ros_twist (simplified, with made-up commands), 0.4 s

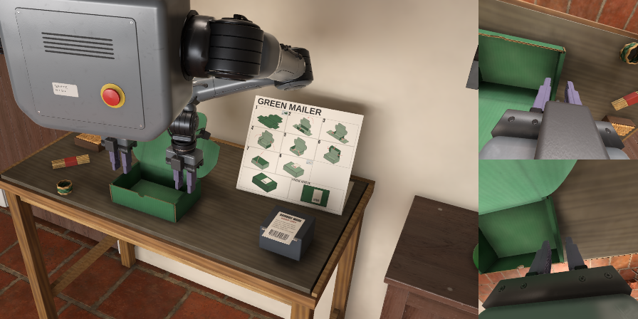R 282 -47 110, 0 1 -100, -22 -98 -1, 30. L 331 174 108, 0 0 -100, 20 98 0, 30. Base. Camera -844 -468 927, 83 19 -52, 24 -97 2

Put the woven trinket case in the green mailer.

right_twist: {linear: {x: -0.073, y: -0.098, z: 0.072}, angular: {x: 0.09, y: -0.01, z: -0.89}}
right_gripper: {position: 0.030}
left_twist: {linear: {x: 0.087, y: 0.133, z: 0.045}, angular: {x: 0.09, y: -0.04, z: 0.72}}
left_gripper: {position: 0.030}
cmd_vel: {linear: {x: 0.000, y: 0.000}, angular: {z: 0.000}}
